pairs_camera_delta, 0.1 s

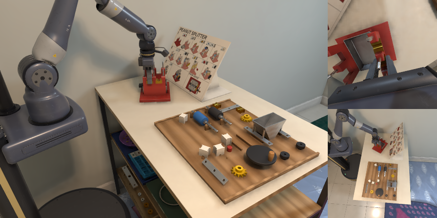R -68 -139 1179, 4 86 51, 2 51 -86, 23. Base. Camera 1423, -3 -86 -51

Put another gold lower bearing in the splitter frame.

position x=+0 y=+0 z=+0 grip=+12 | base forward=+0 left=+0 turn_left=+0.0
